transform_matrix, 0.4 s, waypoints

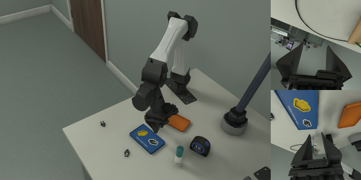R 313 -100 868, -16 44 -89, -93 -38 -2, 35. L 287 310 919, 79 -9 -61, -5 98 -21, 75. Camera 726 465 1685, -36 -65 -67, -88 48 0
right matrix: 0.346 -0.925 -0.155 0.313 -0.817 -0.378 0.436 -0.100 -0.462 -0.024 -0.887 0.868; gripper: 0.035
left matrix: -0.611 -0.046 0.790 0.287 -0.190 0.978 -0.091 0.310 -0.768 -0.206 -0.606 0.919; gripper: 0.075

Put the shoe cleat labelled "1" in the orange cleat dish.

right matrix: 0.434 -0.867 -0.243 0.343 -0.771 -0.497 0.398 -0.092 -0.466 0.014 -0.885 0.838
